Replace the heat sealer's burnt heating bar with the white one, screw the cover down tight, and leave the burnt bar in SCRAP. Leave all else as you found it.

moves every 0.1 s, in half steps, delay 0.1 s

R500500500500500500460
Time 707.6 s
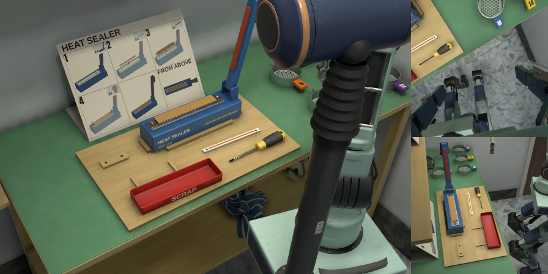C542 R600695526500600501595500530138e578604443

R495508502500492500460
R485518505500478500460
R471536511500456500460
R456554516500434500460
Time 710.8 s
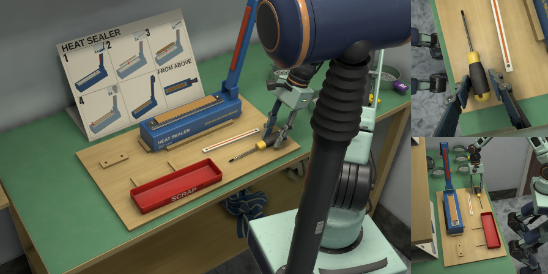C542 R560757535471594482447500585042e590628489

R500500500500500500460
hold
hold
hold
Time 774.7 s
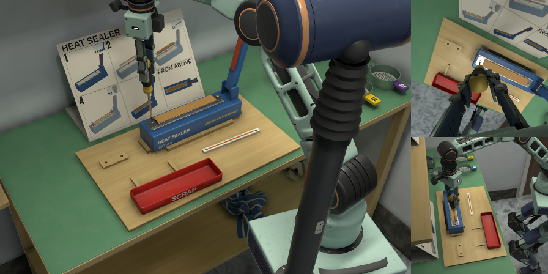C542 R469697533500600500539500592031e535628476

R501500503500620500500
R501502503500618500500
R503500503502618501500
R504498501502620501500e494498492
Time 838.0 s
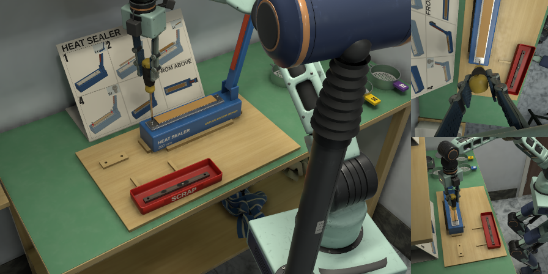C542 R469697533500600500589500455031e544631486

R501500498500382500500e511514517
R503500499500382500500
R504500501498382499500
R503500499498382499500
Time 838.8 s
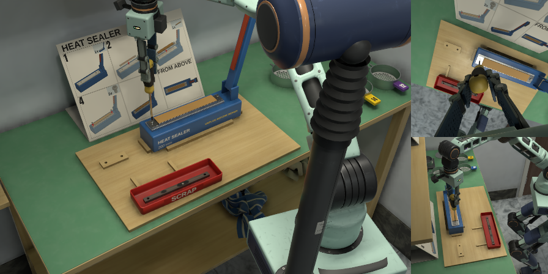C542 R471697533500600500526500597031e548637493

R499500502500384500500e507518517
R499500502500382500500
R501500503500380500500
R499500502500380500500e503520516
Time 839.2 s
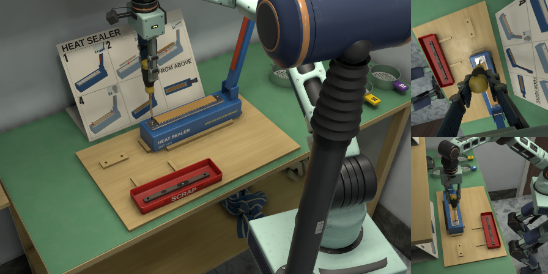C542 R471697533500600500441500581031e549641497

R499500502498380499500
R499500504498384499500
R497498501499390502500
R498502499499404502500e502516511
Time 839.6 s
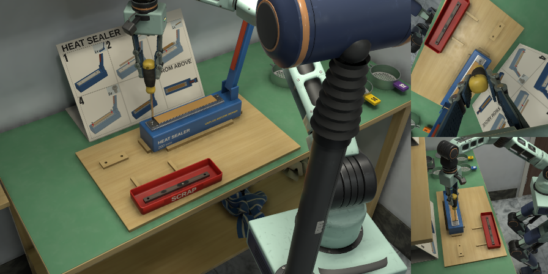C542 R471697534501600500401501515031e549644499

R500512500500442500500
R500520500500480500500
R500514500
hold
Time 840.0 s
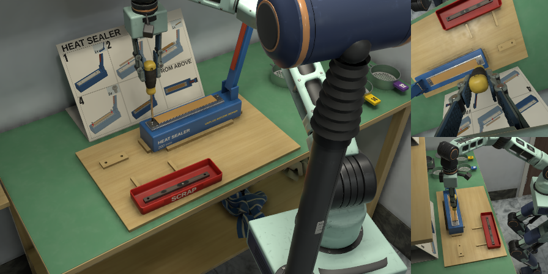C542 R471698534500600500409500459031e550647501

hold
R497502501
R497490501
R500488500
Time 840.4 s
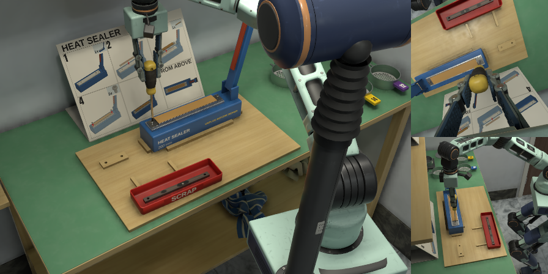C542 R470698534500600500409500459031e550647501

hold
hold
hold
R497502501
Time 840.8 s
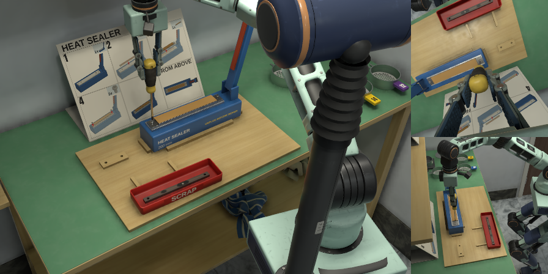C542 R471697534500600500409500459031e550646501

R497506503
R499514504
R500518500
R500512500
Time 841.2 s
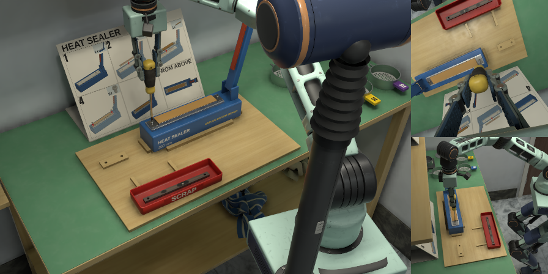C542 R470698534500600500409500459031e549647501

R500510500
hold
hold
R499496502
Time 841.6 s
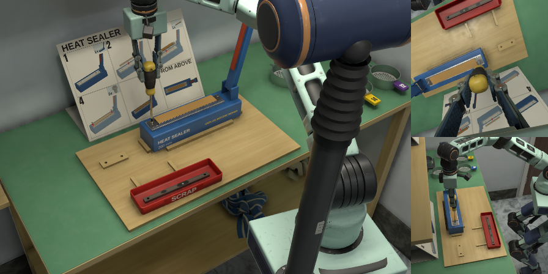C542 R470699534500600500409500459031e550647501

R499486502
R500486500
R501492498
hold
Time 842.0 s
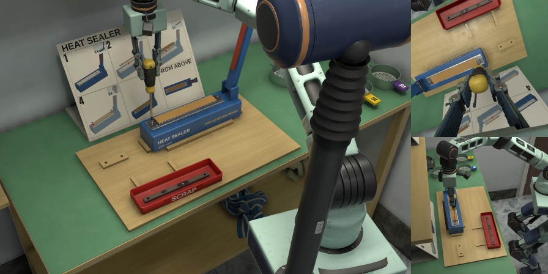C542 R470697534500600500409500459031e549646500

hold
R500502500
R499506502
R499514502
R500518500
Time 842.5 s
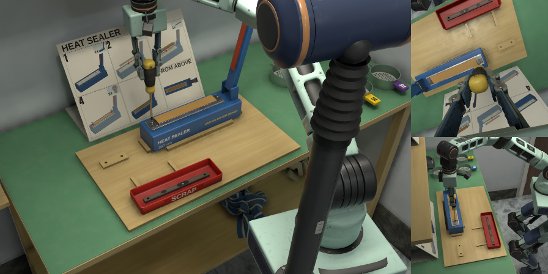C542 R470697534500600500409500459031e549646500

R503512499
hold
hold
hold
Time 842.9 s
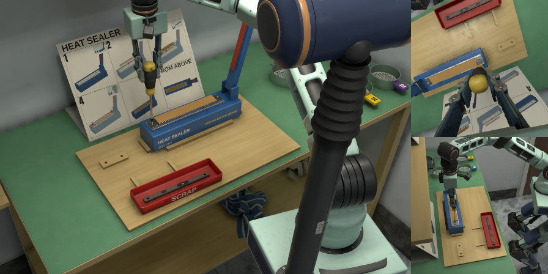C542 R470699534499600501409500459031e550647501

R500508500499540497500e497504501
R502508501499584497500e499498497
R503508499498608499500e500490494
R503508499500614500500e501486490
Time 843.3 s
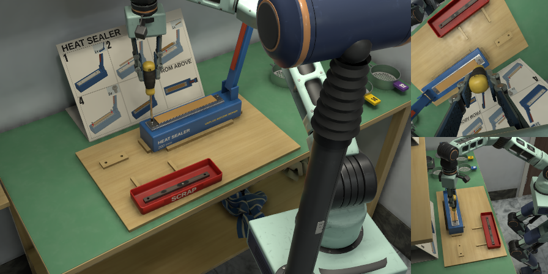C542 R470699534500600500402500479031e550646501

R501508498501620498500e500484487
R501508498499620497500
R501508498498620499500
R499508496500620500500
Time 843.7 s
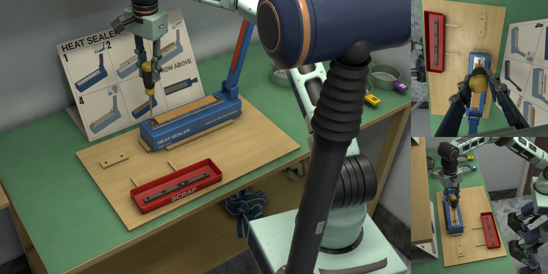C542 R471699534500600500427500568031e550642498

R498508495501620498500e496486486
R497508497501620498500e493490489
R498508499498620499500
R498508499500620500500
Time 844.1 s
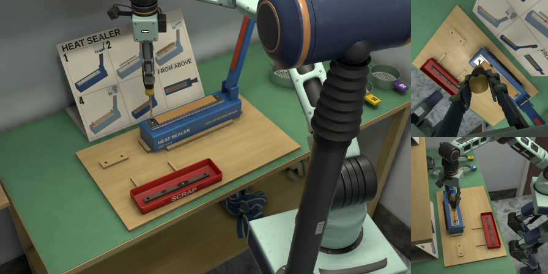C542 R470699533500600501496499600031e549638495

R496508499500618500500
R496508499500620500500e490488486
R496508501500620500500e491492488
R497508501500620500500
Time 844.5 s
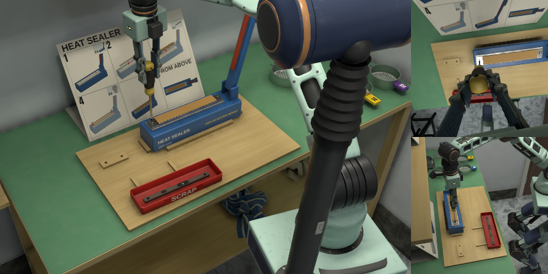C542 R470699533500600500576500565031e547635491

R497508501500620500500
R497508503500620500500
R497508503501620498500e488492485
R499508504501618498500e489494488
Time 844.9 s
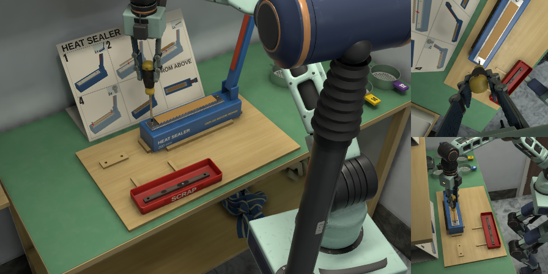C542 R470699533500600500595500470031e544632487

R499508502503612499500e492492487
R501506503503598499500
R499496502501558498500
R501488503501514498500
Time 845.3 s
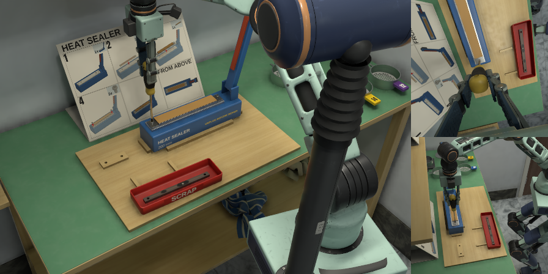C542 R469699534499600500543500410031e542631484

R500486500500462500500
R499492497500420500500
R501498498500398500500
R501500496500388500500
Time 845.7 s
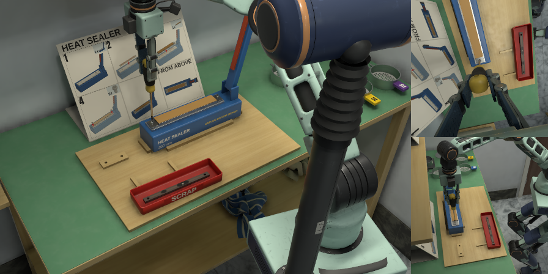C542 R469697534500600500555500416031e542631485

R501500496497384501500e514512520
R501500498498382499500
R502500501498382499500
R503498499498382499500
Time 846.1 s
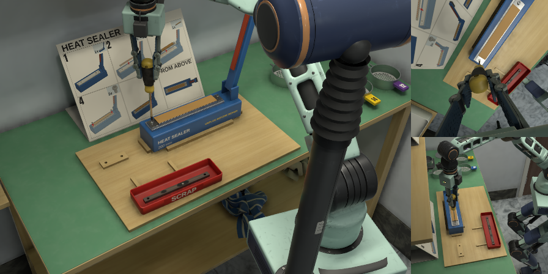C542 R469697533500600500599500486031e544633488

R503500499500384500500e514512520
R504500499500382500500
R504500501497380501500
R502500501498380499500
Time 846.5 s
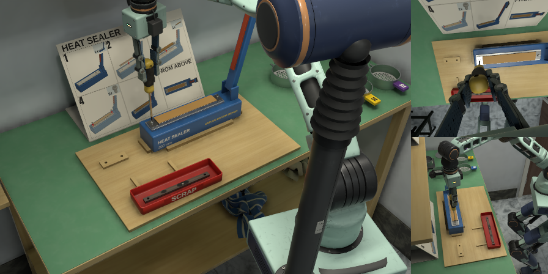C542 R470697533500600500573500568031e547635491

R501500503500382500500e507518517
R500500500500382500500
R501500503500382500500
R499500502500384500500e503520516
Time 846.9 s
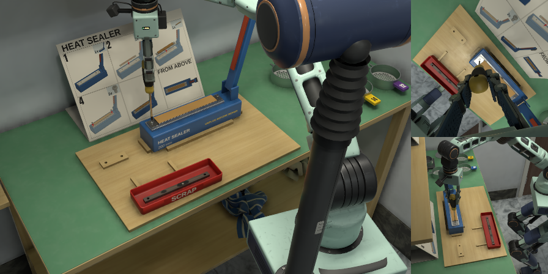C542 R471697533500600500480500598031e549639495

R499500504498382499500
R501500504498380499500
R497500501500380500500
R500500500500384500500e504518514
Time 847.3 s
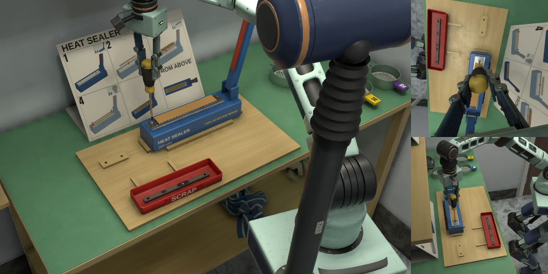C542 R470697534500600500417500556031e549643498

R497500501500390500500
R497502501499404502500
R498512499500440500500
R500520500500478500500
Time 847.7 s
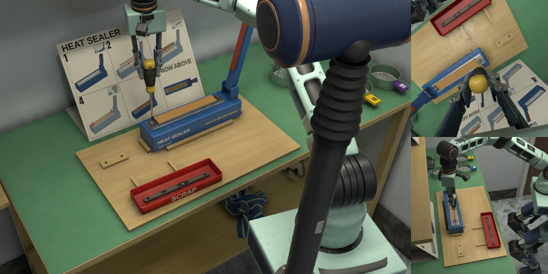C542 R470697534500600500405500468031e549646500

R500516500
hold
hold
hold
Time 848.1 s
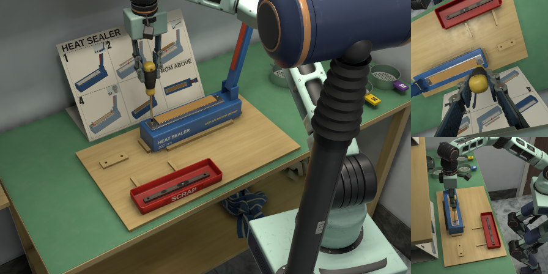C542 R470699534500600501409500459031e550647501

R501508503498542499500e500502500
R502508501498586499500e501496496
R503508499500608500500e502488494
R501508498501616498500e501484490
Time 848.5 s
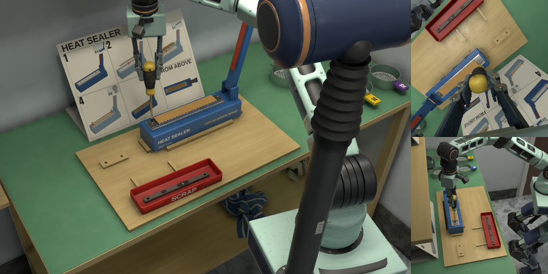C542 R470699534499600500401499488031e550646501

R501508498498620499500e498484489
R501508498498620499500e498484487
R501508496500620500500e498482489
R499508496501620498500e496482486
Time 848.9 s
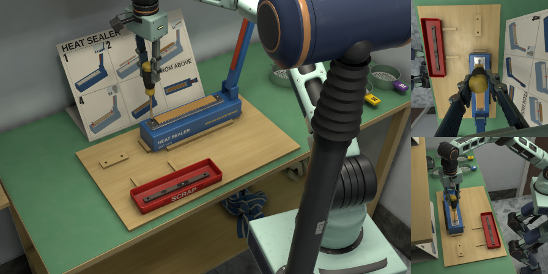C542 R471699534499600500435499576031e550642498

R499508497499620497500e493484485
R498508499498622499500e491486484
R499508497500622500500e491484484
R497508497501620498500e491486484
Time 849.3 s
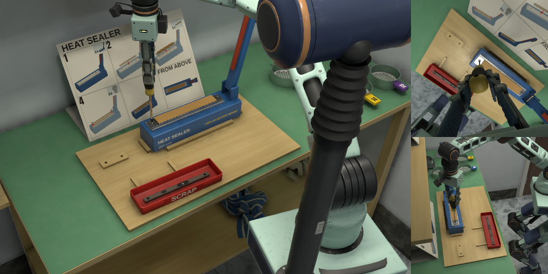C542 R471699533499600500520500598031e549638495

R496508499501620498500e488488485
R496508501500620500500
R497508501500622500500
R497508501500620500500
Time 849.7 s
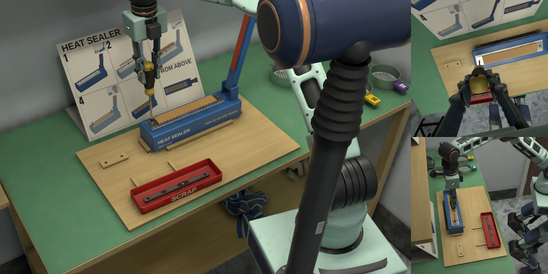C542 R470699533500600500588500547031e547635491

R497508501500622500500
R497508503501620498500e488494487
R497508503501620498500e489496490
R499508504501620498500e489494488
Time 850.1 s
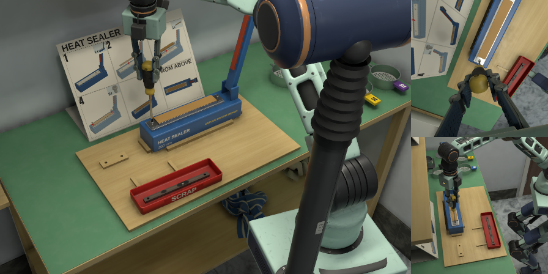C542 R469699533500600500596500470031e544632487

R501508503500614500500e490492486
R501506503501598498500e490494486
R499496502501560498500
R500486500501516498500
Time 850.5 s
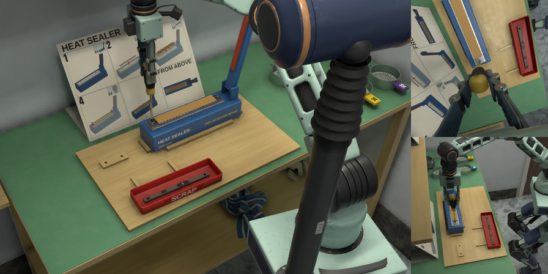C542 R469699534499600500539500408031e542631484

R500486500500464500500
R499492497500420500500
R501500498500396500500
R501500498500388500500e514508515
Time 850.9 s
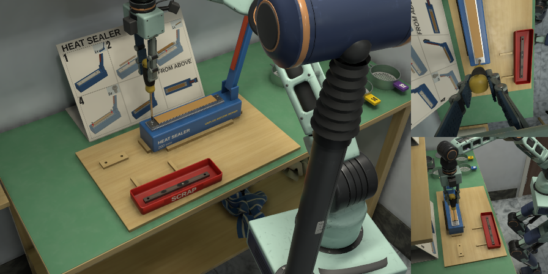C542 R469697534500600500570500428031e542631485

R501498498498384499500
R501500498498382499500
R501500496497382501500
R503500499497382501500e515512518
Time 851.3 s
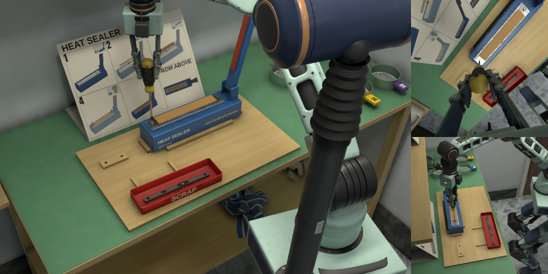C542 R469697533500600500600500508031e544633488

R504500501500382500500
R504500501500382500500
R503498499500382500500e510516519
R502500501498382499500
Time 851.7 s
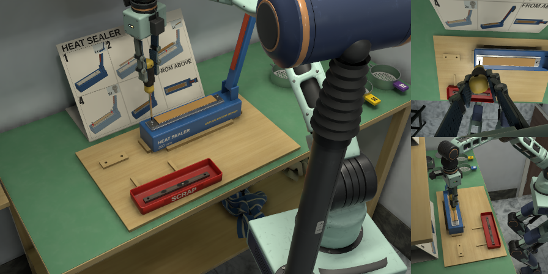C542 R470697533500600500565500576031e547635491

R501502503498382499500
R501500503500384500500
R501498503500382500500e509520518
R500500500500382500500
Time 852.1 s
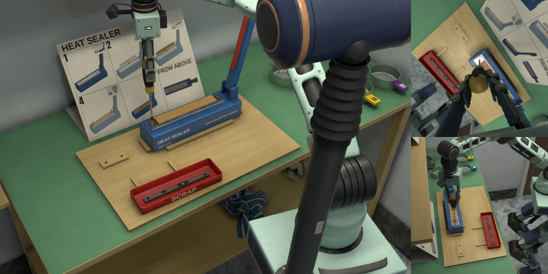C542 R471697534500600500470500595031e548639495

R499502504500384500500
R499500502498382499500
R499500502498380499500e500520513
R497500501500382500500
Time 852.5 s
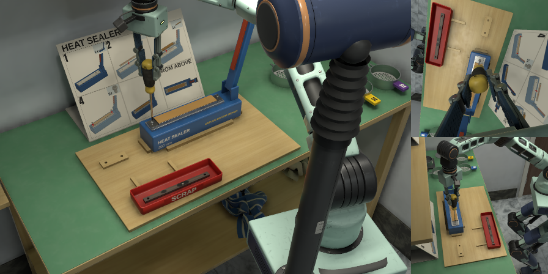C542 R471697534500600500412500547031e549643498

R497500501499390502500
R497500501500404500500e500518511
R500512500500442500500
R500520500
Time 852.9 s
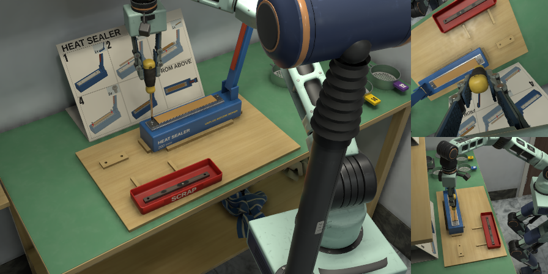C542 R470697534500600500407500462031e549646500

R500514500
R500508500500500500500
hold
hold
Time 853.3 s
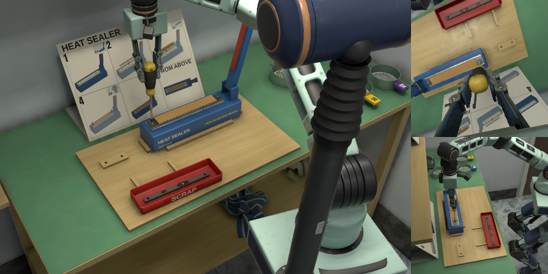C542 R470699534500600500409500459031e550647501

R500508500500542500500
R502508501500586500500
R502508501500608500500
R500508500501616498500e499488491
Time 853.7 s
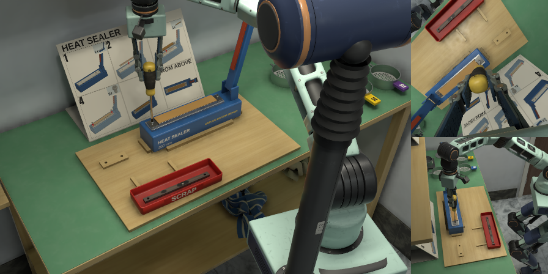C542 R471699534499600500400499498031e550646500

R501508498501620498500e499488491
R501508498500620500500e500484489
R501508498500620500500e498482487
R499508497500622500500e495482485
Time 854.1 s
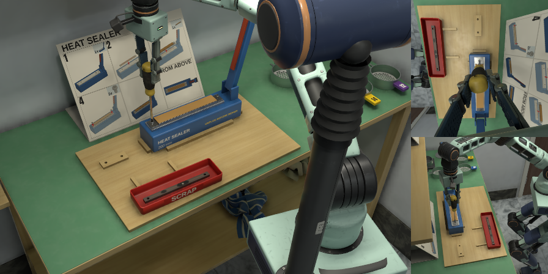C542 R471699534499600500427499568031e550642498

R499508497501620498500e493484485
R499508497500620500500
R498508499500622500500
R498508499500622500500
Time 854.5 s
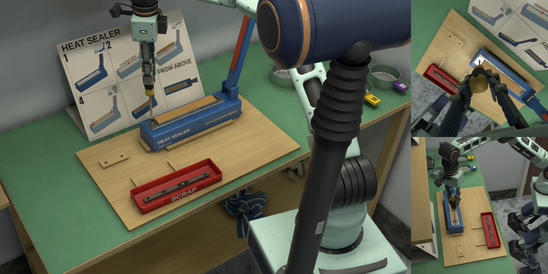C542 R471699533500600500508500600031e549638494

R496508499501620498500e488490485
R496508501501620498500
R497508501500620500500
R497508501500622500500
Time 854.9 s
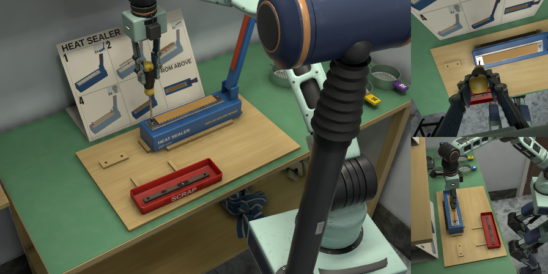C542 R470699533500600500589500546031e547635491

R497508501500620500500
R497508503501618498500e489494490
R499508504501618498500
R499508504500620500500
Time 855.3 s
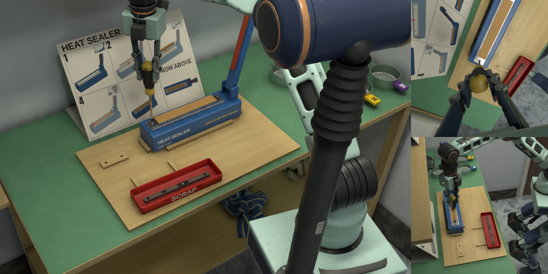C542 R469699533500600500592500460031e544632487

R501508503500614500500
R499506502501598498500
R499496502501560498500
R500486500501516498500
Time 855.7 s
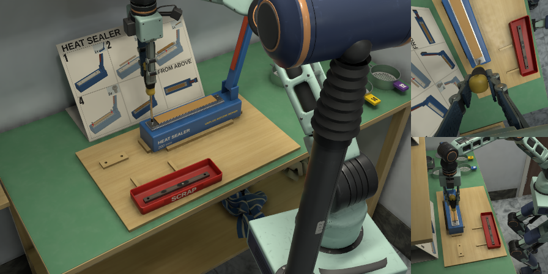C542 R469699534500600500539500408031e541630484

R500484500500464500500e504504506
R499492497500420500500e510508514
R501500498500396500500
R501500496498386499500
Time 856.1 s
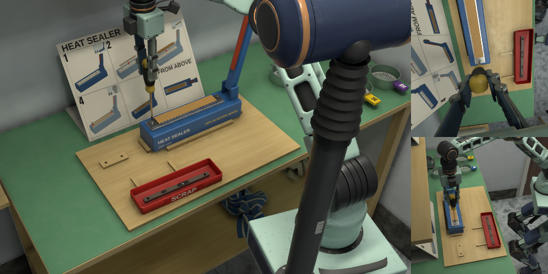C542 R469697534500600500569500428031e542631485

R501500496498382499500
R503500499497384501500
R503500499497384501500e514512520
R503500499500382500500
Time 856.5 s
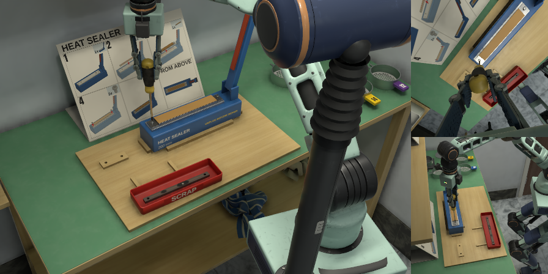C542 R470697533500600499600500508031e544632487

R502500501500382500500
R502500501500380500500e510516519
R502500501498382499500
R504500501498382499500
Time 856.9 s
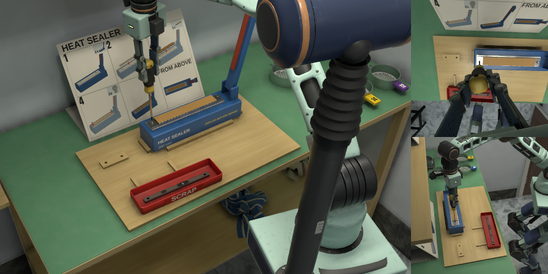C542 R470697533500600500556500583031e547635491

R502500501500380500500
R501500503500382500500e510518519
R501500503500382500500
R499500502498382499500
